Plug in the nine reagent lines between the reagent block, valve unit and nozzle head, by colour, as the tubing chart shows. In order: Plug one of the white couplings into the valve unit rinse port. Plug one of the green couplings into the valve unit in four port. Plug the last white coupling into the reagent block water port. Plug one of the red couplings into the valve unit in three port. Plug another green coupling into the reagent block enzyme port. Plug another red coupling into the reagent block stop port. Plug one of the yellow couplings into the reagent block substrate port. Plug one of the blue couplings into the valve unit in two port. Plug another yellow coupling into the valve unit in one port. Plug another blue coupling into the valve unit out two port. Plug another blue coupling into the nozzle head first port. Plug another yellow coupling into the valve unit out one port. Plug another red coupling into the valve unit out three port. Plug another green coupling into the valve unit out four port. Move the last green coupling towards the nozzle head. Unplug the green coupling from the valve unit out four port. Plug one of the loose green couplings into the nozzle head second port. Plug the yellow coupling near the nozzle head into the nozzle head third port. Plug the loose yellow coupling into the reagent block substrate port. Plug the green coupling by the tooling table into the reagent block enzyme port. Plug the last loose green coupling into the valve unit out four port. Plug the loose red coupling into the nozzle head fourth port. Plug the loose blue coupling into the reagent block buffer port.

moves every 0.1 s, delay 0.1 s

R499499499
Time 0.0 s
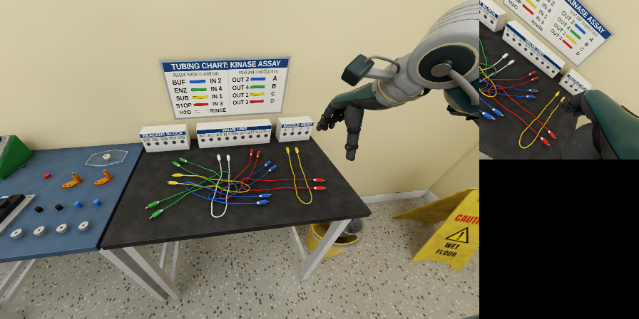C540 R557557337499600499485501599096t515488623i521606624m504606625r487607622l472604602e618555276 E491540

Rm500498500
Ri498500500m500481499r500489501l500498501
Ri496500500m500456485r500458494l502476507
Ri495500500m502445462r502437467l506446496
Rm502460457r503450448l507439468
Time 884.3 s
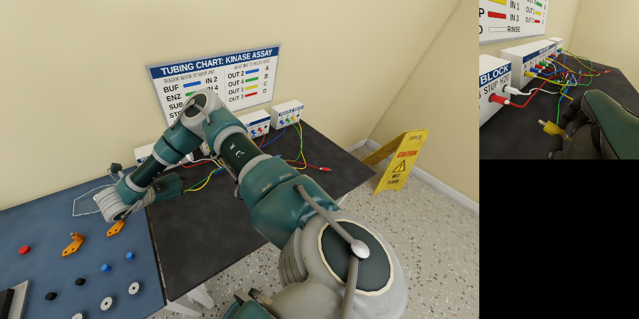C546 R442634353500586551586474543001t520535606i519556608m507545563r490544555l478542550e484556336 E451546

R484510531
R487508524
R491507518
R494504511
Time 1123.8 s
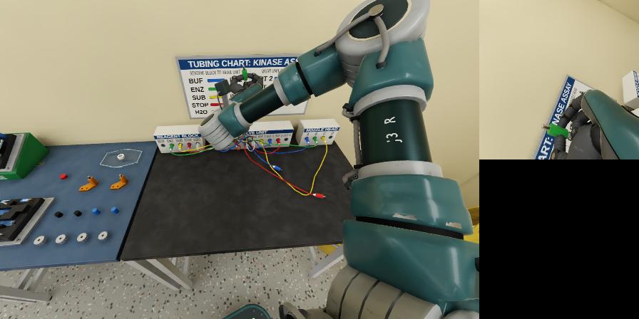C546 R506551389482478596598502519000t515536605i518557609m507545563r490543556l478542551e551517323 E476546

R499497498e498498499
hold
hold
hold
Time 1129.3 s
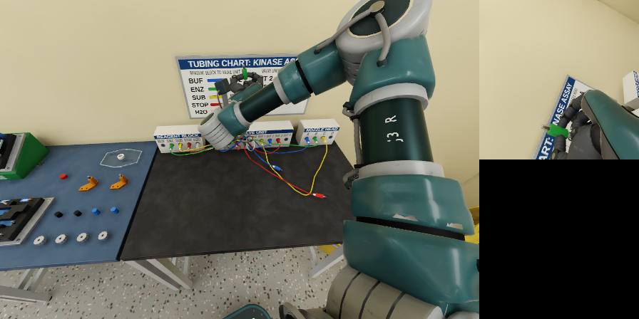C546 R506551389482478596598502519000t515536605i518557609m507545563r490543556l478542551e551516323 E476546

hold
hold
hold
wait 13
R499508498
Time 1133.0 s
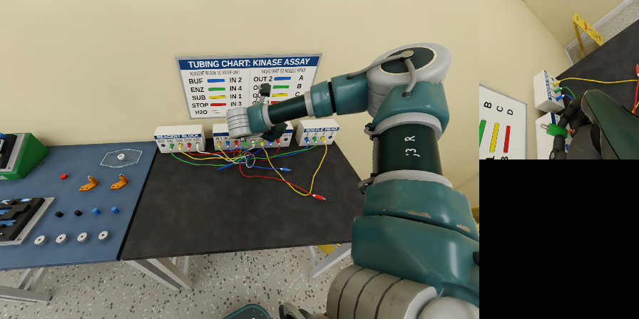C546 R535593390511539592589538473000t516536605i518557609m507545563r490543556l478542551e573533324 E476546

R513521500486494503500e524520493
R514522501487493502500e524521492
R513522500488492502500
R513521500488492502500
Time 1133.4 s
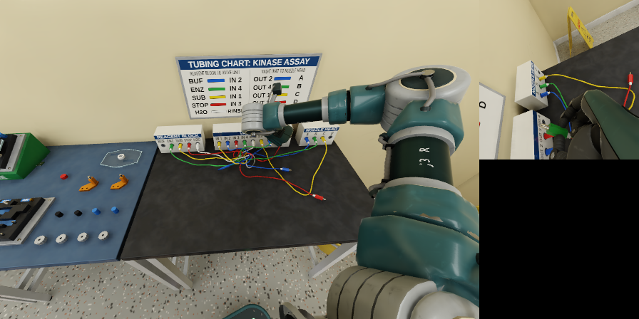C546 R540603390502557582589536473000t516536605i518557609m507545563r490543556l478542551e582541320 E476546

R513521500487492502500e516515492
R513522500487493502500
R514523501487493503500
R514522502487491502500
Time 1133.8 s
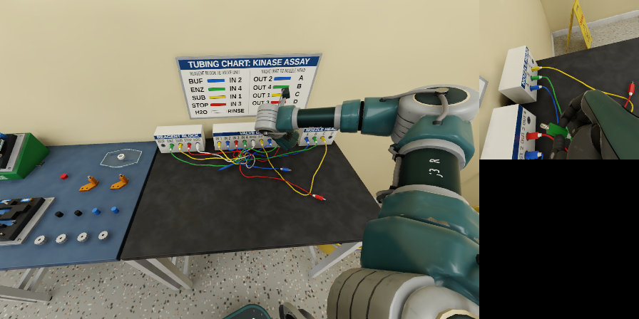C546 R545613390491571569591534476000t517536605i518557609m507545563r490543556l478542551e588546317 E476546

R515523502488489500500
R515525502488489500500
R515523502489490500500
R509514501493493500500
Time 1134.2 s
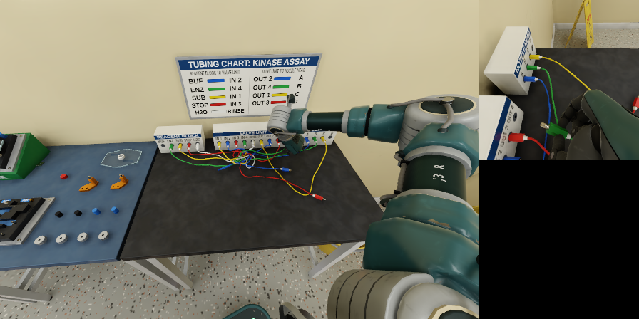C546 R551624391481583553593532484000t517536605i518557609m507545563r490543556l478542551e591549316 E476546

hold
hold
hold
R500499499
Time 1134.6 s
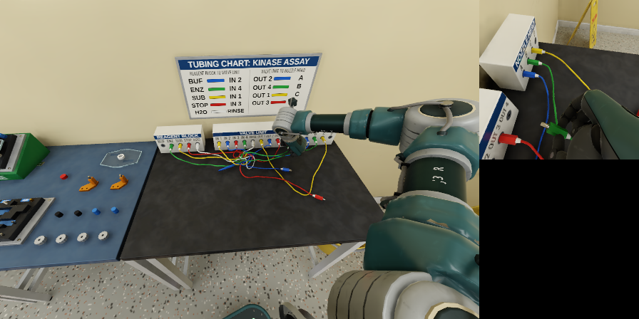C546 R553627391478585548594531487000t517536605i518557609m507545563r490543556l478542551e591549315 E476546

hold
R500500500
hold
hold
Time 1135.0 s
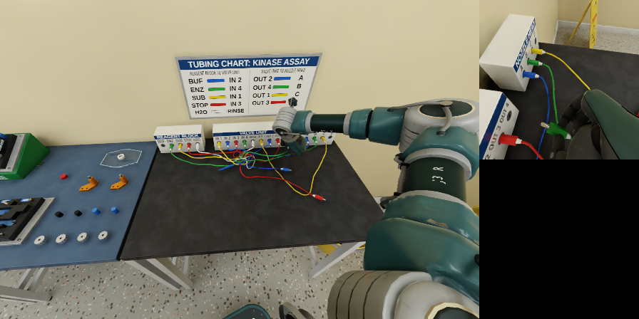C546 R553627392479585549594531487000t517536605i518557609m507545563r490543556l478542551e591549315 E476546

hold
R505507503500496500500
R509516507499492500500e504512498
R513521509499490500500
R512521509500490500500
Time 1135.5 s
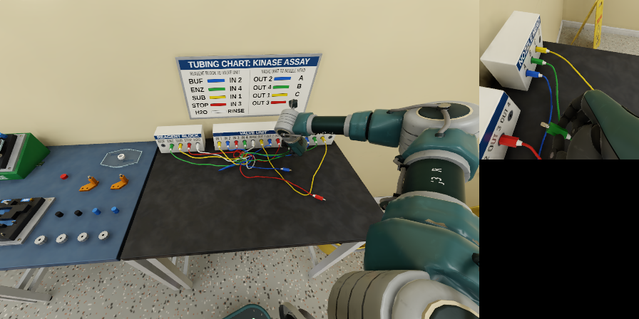C546 R555632394475585546595531494000t517536605i518557609m507545563r490543556l478542551e592553315 E476546

R508518511500492500500
R503516512500495500500
R500513512
R499509511
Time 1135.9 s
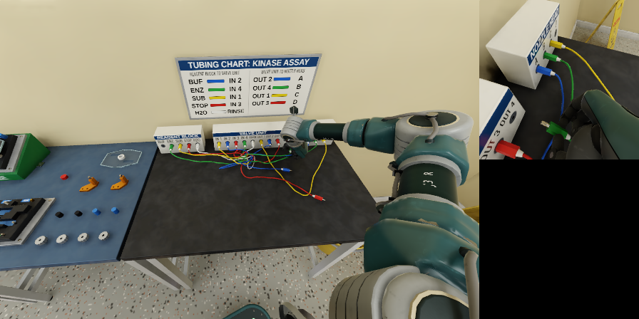C546 R558640399470585543595531503000t518536605i518557609m507545563r490543556l478542551e589556317 E476546

R498504509
R499501506t502520488i505479485
R499500502
hold
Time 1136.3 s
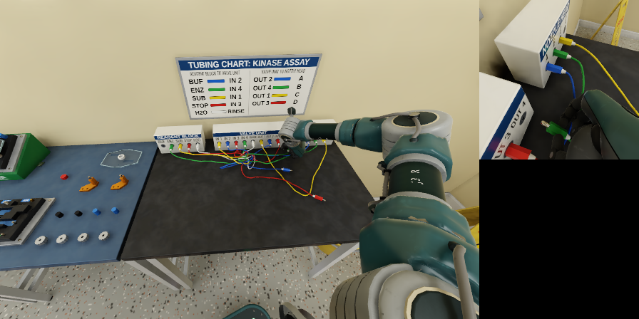C546 R558642403470585543595531503000t518536605i518557609m507545563r490543556l478542551e587557319 E476546

hold
hold
R500499499
hold
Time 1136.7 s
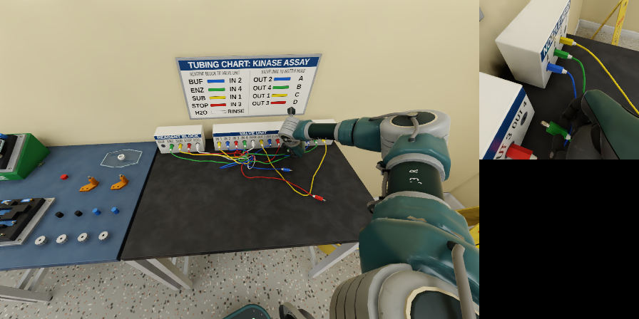C546 R558642403470585543595531503000t518536605i518557609m507545563r490543556l478542551e587557319 E476546

hold
hold
hold
hold
hold
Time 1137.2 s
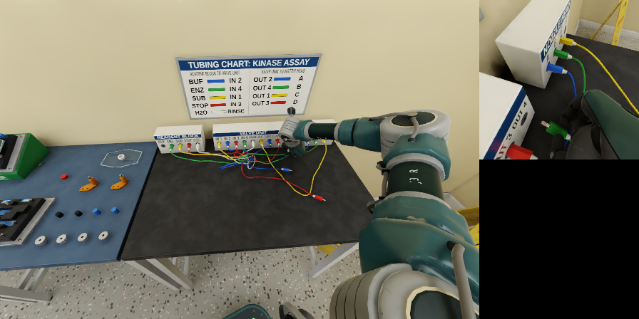C546 R558642403470585543595531503000t518536605i518557609m507545563r490543556l478542551e587557319 E476546

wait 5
R500499499499499499500
R500498503494498499500
R500496508488497499500
R499495510485496499500
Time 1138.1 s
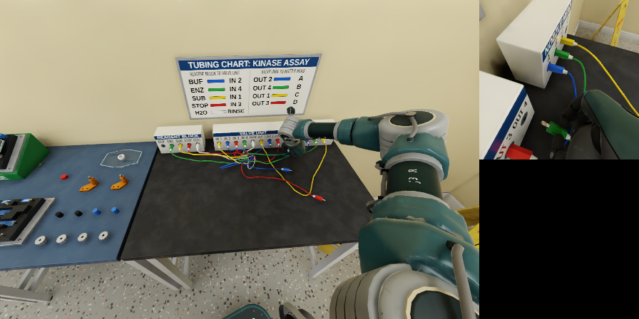C546 R558642404470588537595531503000t518536605i518557609m507545563r490543556l478542551e583557321 E476546

R499495510485495499500
R499496507487496499500
R499496505491497500500
R499497503495499500500
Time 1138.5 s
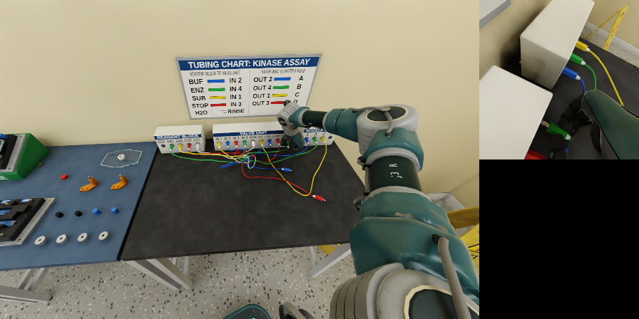C546 R557641407470594517595531502000t518536605i518557609m507545563r490543556l478542551e575558326 E476546

R500498501
R499497500
R500494500
hold
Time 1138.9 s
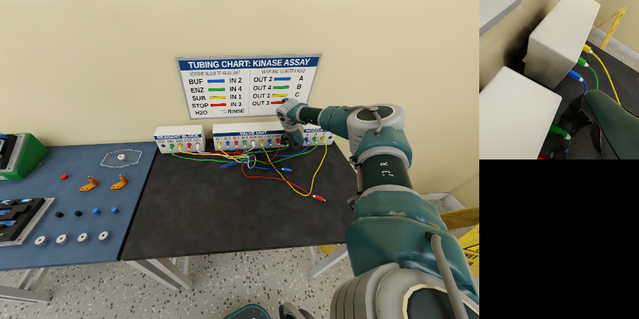C546 R557640408469594514595531501000t518536605i518557609m507545563r490543556l478542551e573558326 E476546

R500498500
R500500501
R500501502
hold
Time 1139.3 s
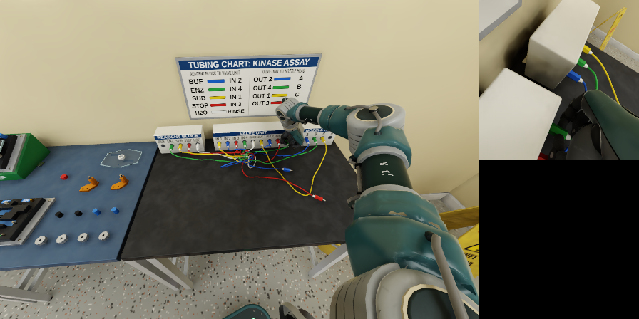C546 R557640409470594514595531501000t517536605i518557609m507545563r490543556l478542551e572558327 E476546

hold
hold
R500498501500500500500
R500498502498500500500
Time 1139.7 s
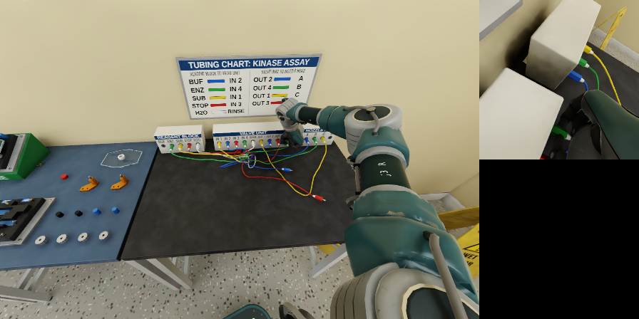C546 R557640409470594514595531501000t517536605i518557609m507545563r490543556l478542551e572558327 E476546

R500497504497501500500
R499497506498502500500
R498498508499503500500
R497498509500504500500
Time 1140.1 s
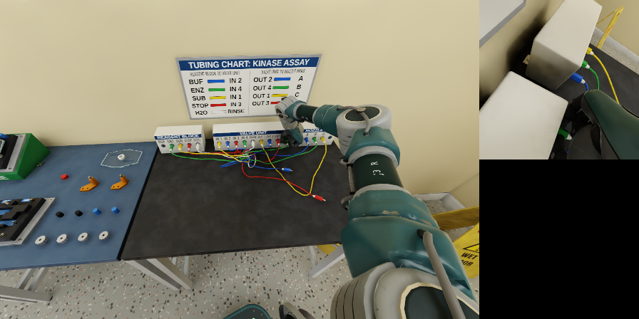C546 R557640411470595511595530497000t516536605i518557609m507545563r490543556l478542551e567560329 E476546

R497497509501503500500
R497497510501502501500
hold
R497496506501501500500
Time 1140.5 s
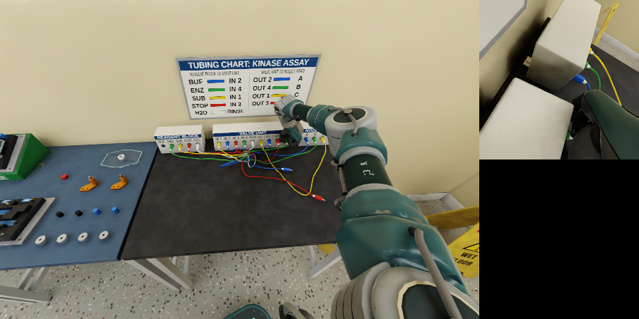C546 R557640413470595512595531493000t514537604i518557609m507545563r490543556l478542551e563562331 E476546

hold
R496497505
hold
hold
R497497502t504510495i503488493
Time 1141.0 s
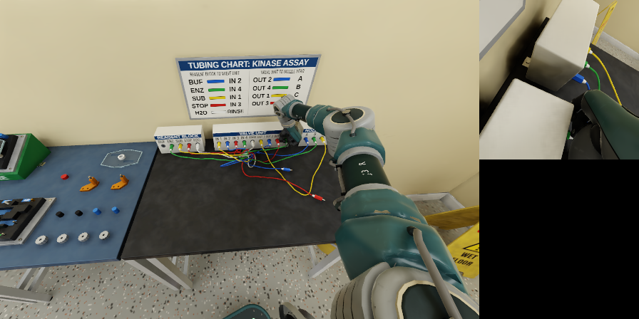C546 R556640413471595512595530492000t513537604i518557609m507545563r490543556l478542551e562562331 E476546

R497497499t500500501i500499500
Rt499499500i498500500
Rt499498500i495501499
R497497499t500497501i499501499
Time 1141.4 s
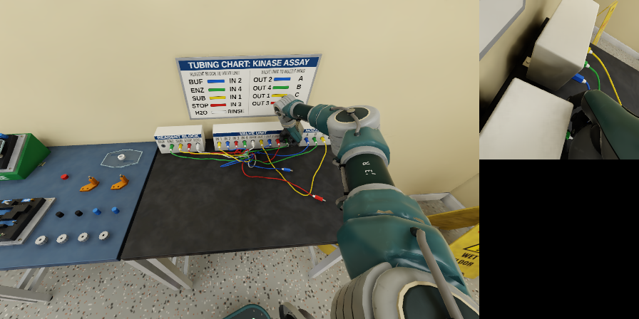C546 R556640412471595513595531493001t512536605i519560610m507545563r490543556l478542551e564561330 E476546

Rt501497500i500501499
Rt502494501i499506498m500499504r500498503l500499503
R499497497t503496500i499505497m500499506r500497504
R501491495t503498501i499504497m500500506r500498507l501498506
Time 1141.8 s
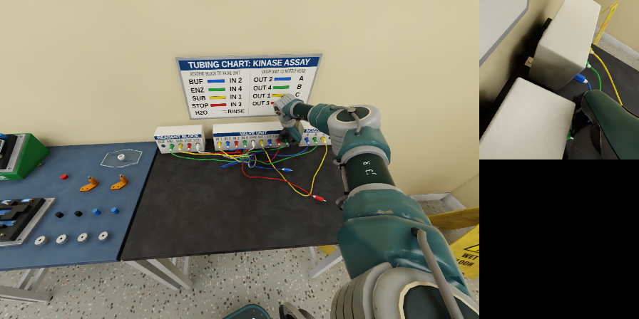C546 R556639412470595513595531493008t514531605i518565609m507544565r490542558l478541552e565560329 E476546

R504485492t503500501i500500499m499500506l500499503
R506478484500503499500t502500501i500498501m499500505r500500504l500500503
R506475476501508499500i500498501l500500502
R502477465502521497500m500500502r500500502e523482489
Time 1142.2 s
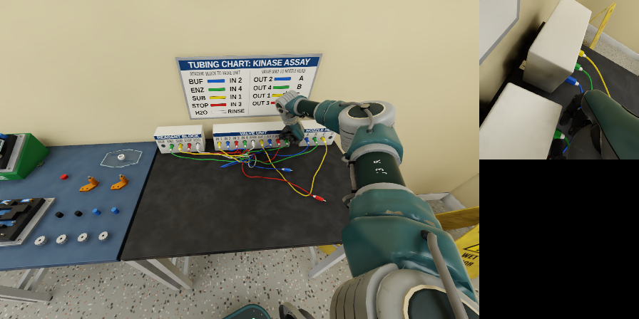C546 R558633408471595514595530490010t517530606i517566608m506544573r490540564l478540557e574554326 E476546

R497482457502534495500r500500502e515486492
R493488453501540494500l500500501e509490494
R494492453500541494500
R494496455499540494500
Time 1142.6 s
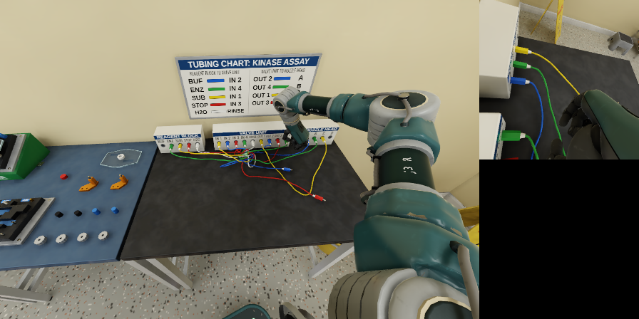C546 R557626391488596527582525448010t517530607i517565608m506544574r490540566l478540558e580549323 E476546

R495500459499536495500l501499501
R496502468499528496500
R497502478498520497500
R498502488498511499500
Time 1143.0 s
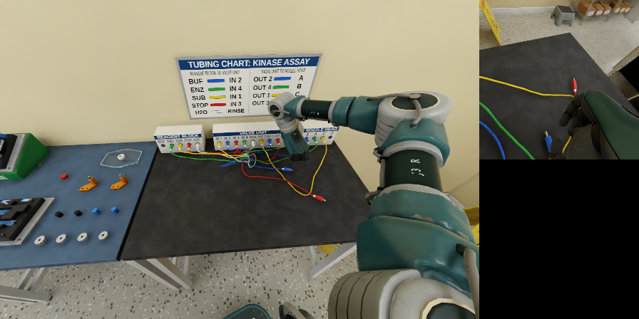C546 R557626376508596527551520416010t517530607i517565608m506544574r490540566l479539559e582549322 E476546

hold
hold
hold
hold
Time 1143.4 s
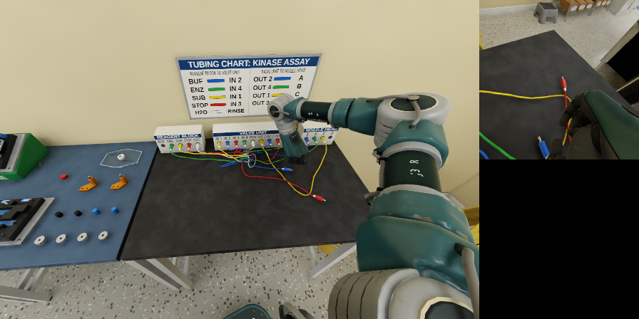C546 R556626375510596525545518413010t517530607i517565608m506544574r490540566l479539560e582550322 E476546

R499499498
R498499498
hold
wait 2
B502497500
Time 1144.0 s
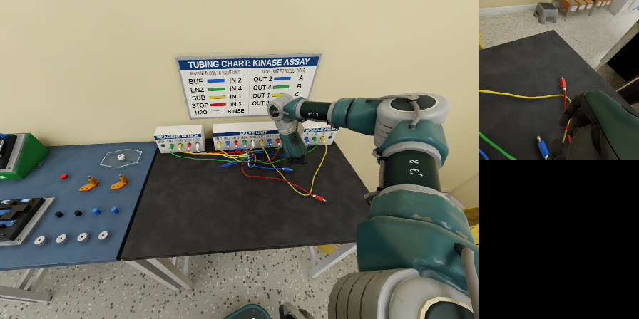C546 R556626374510596525546518413010t517530607i517565608m506544574r490540566l479539560e581550322 E476546

B506488501
B512477502
B516469502
R502501501500500500500 B517468502
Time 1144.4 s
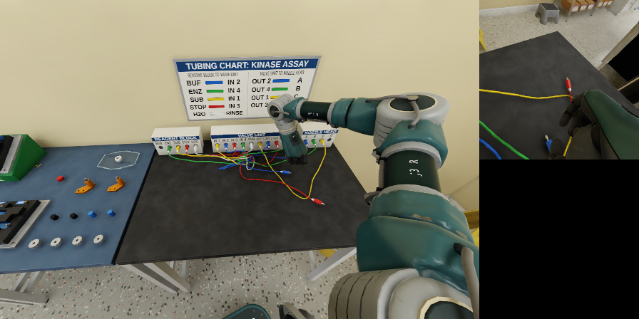C546 R557626375510596525546518413010t517530607i517565608m506544574r490540566l479539560e582550323 E476546

B514473501
B508484501
R496496495
hold
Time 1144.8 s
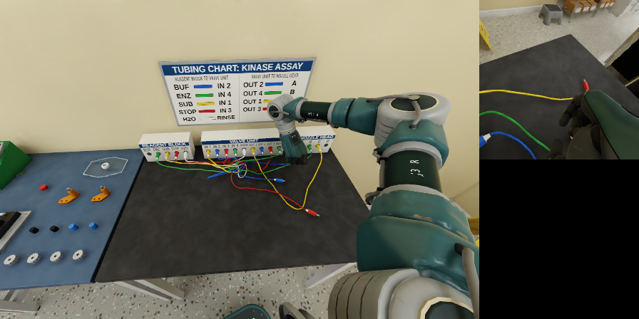C546 R555626374510596525546518413010t517530607i517565608m506544574r490540566l479539560e581549320 E476546

hold
hold
hold
hold
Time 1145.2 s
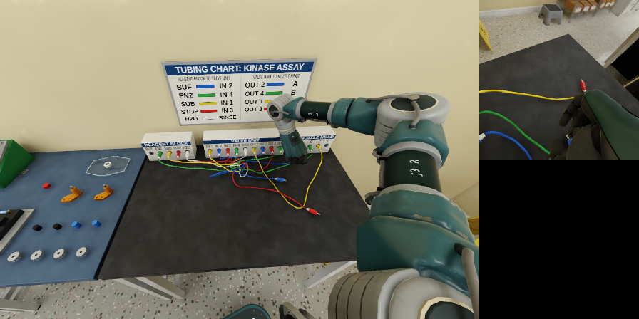C546 R556626375510596526546518413010t517530607i517565608m506544574r490540566l479539560e582550322 E476546

hold
hold
R499497488500508499500
R499497477499517498500
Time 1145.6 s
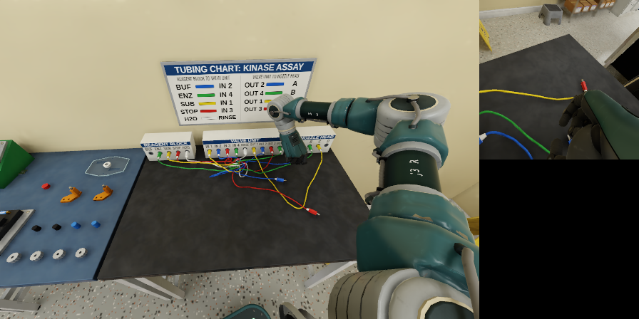C546 R556626373512596525542518411010t517530607i517565608m506544574r490540566l479539560e582550321 E476546

R500499464498526497500
R500503455497533496500
R499510450496537496500
R499517448495539496500
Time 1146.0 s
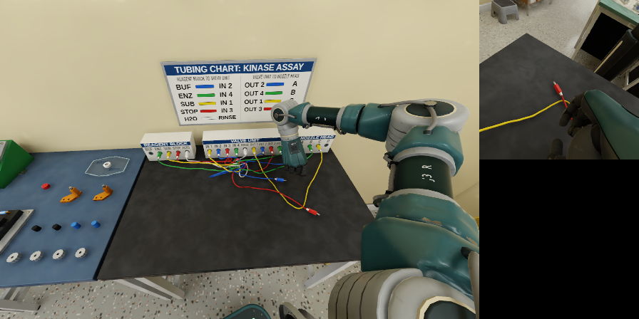C546 R556627356525596513500514401010t517530607i517565608m506544574r490540566l479539560e589552317 E476546

R499522451494537497500
R499524457495532498500e520509484
R500521467496524499500e515506487
R500516477497517500500e510504491
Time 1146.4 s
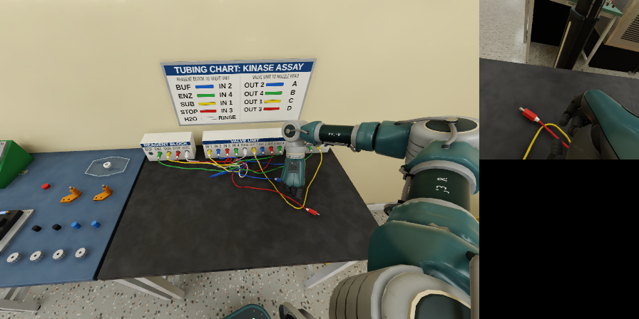C546 R556637338531595493456508411010t517530607i517565608m506544574r490540566l479539560e597556310 E476546

R499508488498509501500
hold
hold
hold
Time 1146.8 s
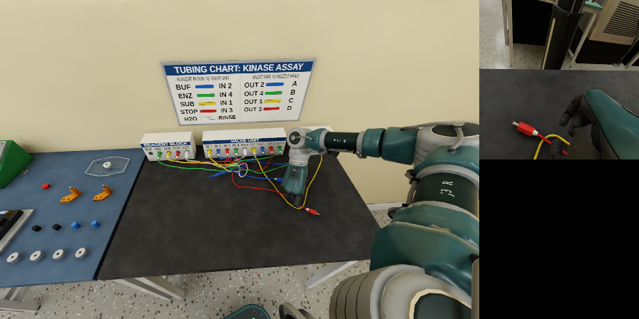C546 R556639335530595489449506414010t517530607i517565608m506544574r490540566l479539560e598556309 E476546

R508504494501500500500
R517509489
R523513486501499500500
R522516487
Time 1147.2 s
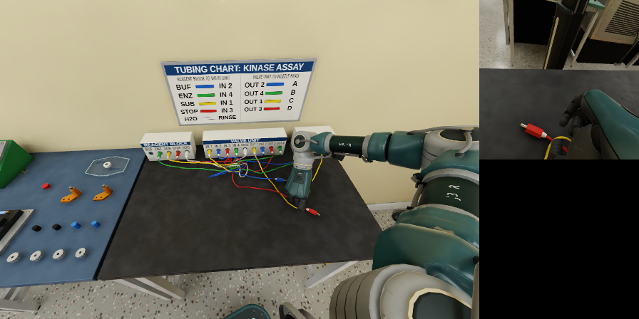C546 R562643331530595490449507414010t517530607i517565608m506544574r490540566l479539560e602557305 E476546

R514517491
R505517496
R499513499
R499510499
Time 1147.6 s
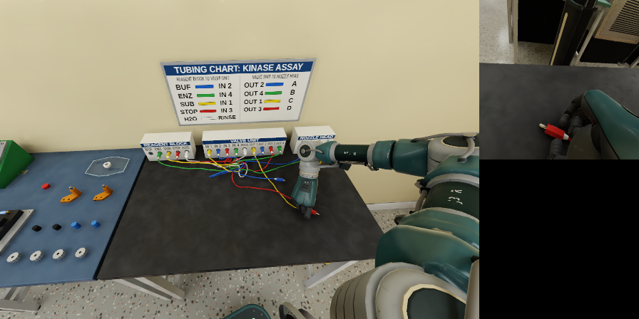C546 R566650330530595490450507414010t517530607i517565608m506544574r490540566l479539560e602559305 E476546

hold
R500502499
hold
hold
Rt500505500i500496501
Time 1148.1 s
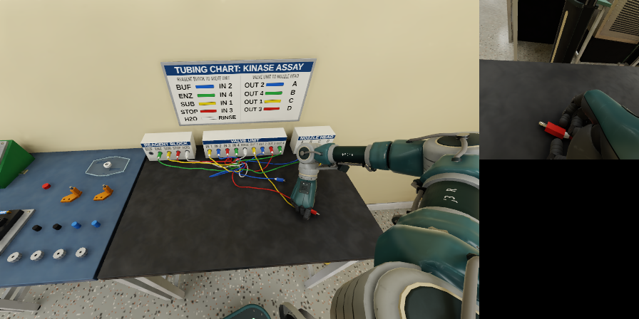C546 R566651330530595490450507414009t517530607i518564607m506544574r490540566l479539560e602559306 E476546

hold
hold
Ri500496501
Rt500501498i500497499r500500499
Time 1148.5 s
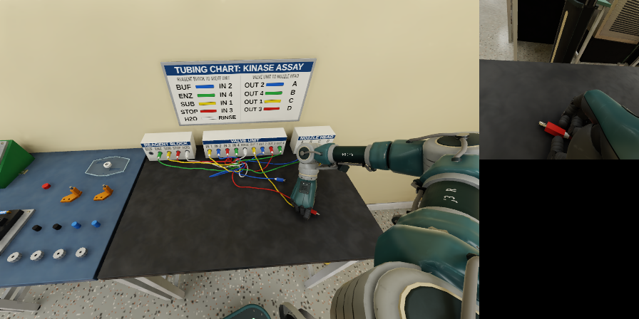C546 R566651330530595490450507414003t517534607i518561607m506544574r490540566l479539560e602559306 E476546

Rt501509494i502490495m500500498r500500497l500500498
Rt502517489i503485490m500500497
R500501499t502518490i503484491m500500497r500500497l501500497
Rt503519490i503483491m500500497r500500497
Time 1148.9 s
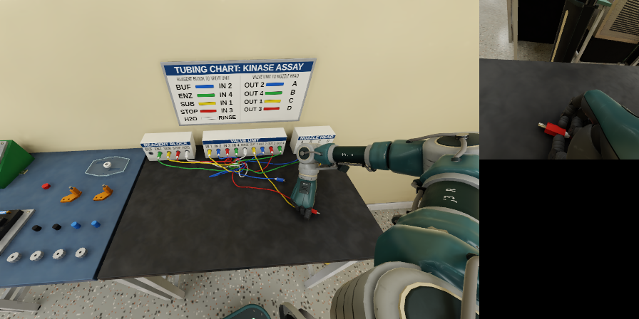C546 R566651330530595490450507414001t517535605i520558605m506544571r490540563l479539557e602559305 E476546

Rt502516492i501485493m500500497r500500497l501501497
Rt503518489i503483491m500500497r500500497
Rt503519489m500500497r500500497l500500498
Rm500500497l500500498
